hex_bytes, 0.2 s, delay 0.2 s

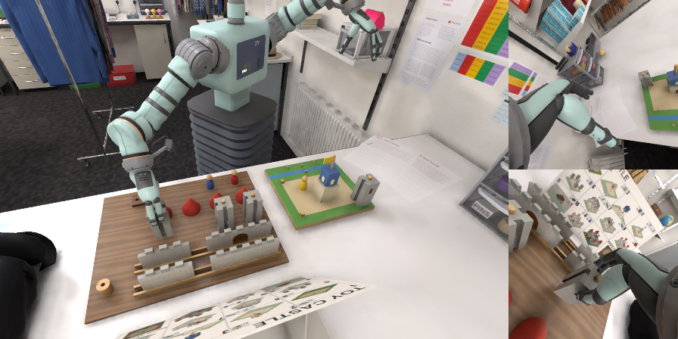R -221 487 400, -1 100 0, 38 0 -93, 40, tips 13 13 104, 18 65 105, 4 65 105. L 321 213 800, 0 100 0, -82 0 58, 81, tips 13 10 103, 18 -89 104, 3 -90 105. Base. Camera 1567, 2 65 76, 100 -4 0

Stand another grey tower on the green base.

92F98F6D88037FB632B07800800800800800800800800800800800800800800800000800800800800800800800800800800800800
